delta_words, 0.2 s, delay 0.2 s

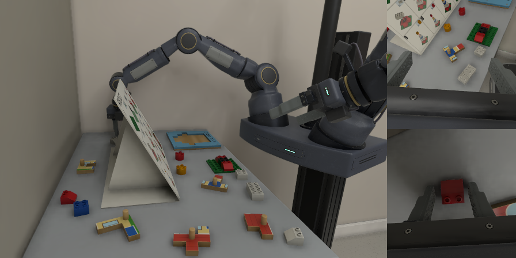R -288 345 1093, 0 98 18, 100 0 -1, 47. L 221 129 580, -63 53 56, 75 24 62, 110. Base. Camera 367, 1 28 96, 100 -4 0

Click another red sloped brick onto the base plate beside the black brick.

R right 0 tipaway 0 close 46 L right 0 tipaway 0 B500500500
